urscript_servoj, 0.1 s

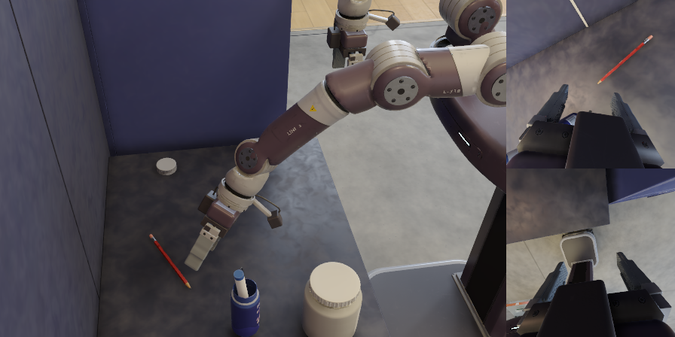R joints -2 1 19 127 0 33 2, 327 -180 248, 0 0 -100, 0 -100 0, 94. L joints -7 59 22 54 -44 22 17, 685 166 102, 50 20 -84, -37 -83 -42, 81. Torso joints 702. Camera 693 880 944, -11 -74 -66, -99 15 0
servoj([-0.0327, 0.0184, 0.3358, 2.2183, -0.0009, 0.5683, 0.0338]) # right
rq_move(0) # right
servoj([-0.1292, 1.0351, 0.3788, 0.9360, -0.7740, 0.3789, 0.2889]) # left
rq_move(36) # left
set_torso([0.702])

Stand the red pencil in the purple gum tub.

servoj([-0.0330, 0.0189, 0.3357, 2.2179, -0.0011, 0.5692, 0.0343]) # right
servoj([-0.0822, 1.1938, 0.2192, 0.9286, -0.3542, 0.2891, 0.0543]) # left
